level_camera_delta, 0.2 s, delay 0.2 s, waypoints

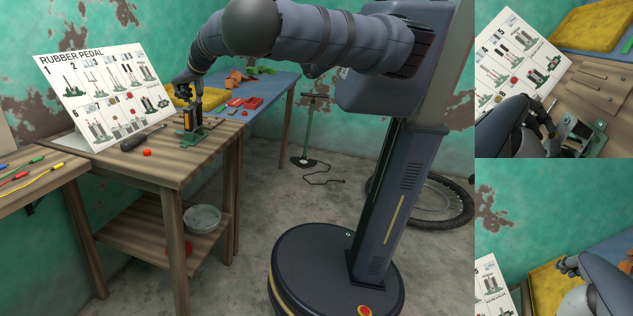R -6 101 1181, -74 57 -36, -48 -7 88, 96, tips 15 -12 123, 21 106 124, 4 106 125, -13 107 122, -28 104 102. L -136 274 840, 0 100 -1, 71 -1 -71, 3, tips 18 -33 106, 18 -59 108, 7 -44 64, -10 -41 57, -21 -41 52. Base. Camera 1190, 1 48 88, 100 -3 0

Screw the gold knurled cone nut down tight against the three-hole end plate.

R500500500 L499499501501563500497t500495498i501505498m500499499r500500500l500500500 B501500500
